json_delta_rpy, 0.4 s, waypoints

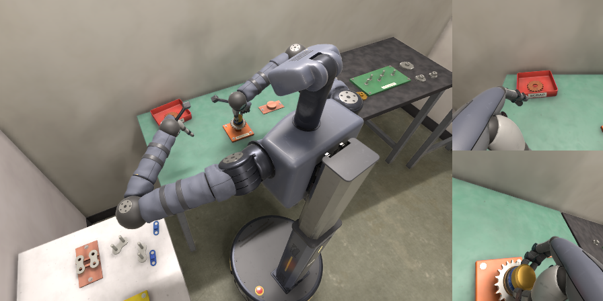R 479 -86 98, 1 1 -100, 64 -76 0, 34, tips 16 21 124, 24 70 125, 5 70 125, -10 43 56, -22 42 51. L 507 195 181, 10 -52 -85, -98 -18 0, 96, tips 15 12 123, 24 -106 124, 6 -106 126, -10 -40 66, -21 -39 59. Base. Camera -281 502 1031, 52 -35 -78, -58 -81 -3

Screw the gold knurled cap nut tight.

{"right": {"position": {"x": 0.6, "y": 1.6, "z": -2.1}, "rotation": {"roll": -0.1, "pitch": 0.1, "yaw": -11.3}, "grip": 0.20, "thumb": {"thumb_x": 2.7, "thumb_y": 28.6, "thumb_z": -9.0}, "index": {"index_x": -2.2, "index_y": -15.5, "index_z": -3.9}, "middle": {"middle_x": 0.3, "middle_y": -12.6, "middle_z": -4.1}, "ring": {"ring_x": -0.3, "ring_y": -0.1, "ring_z": 0.1}, "little": {"little_x": 0.4, "little_y": 0.0, "little_z": -0.1}}, "left": {"position": {"x": 0.4, "y": 0.7, "z": 0.0}, "thumb": {"thumb_x": 0.0, "thumb_y": 0.3, "thumb_z": 0.6}, "index": {"index_x": -0.1, "index_y": -0.3, "index_z": -0.5}, "middle": {"middle_x": 0.0, "middle_y": -0.2, "middle_z": 0.0}, "ring": {"ring_x": -0.1, "ring_y": 0.0, "ring_z": 0.0}, "little": {"little_x": 0.6, "little_y": -0.1, "little_z": -0.4}}, "base": {"forward": -0.2, "left": 0.0, "turn_left": 0.0}}
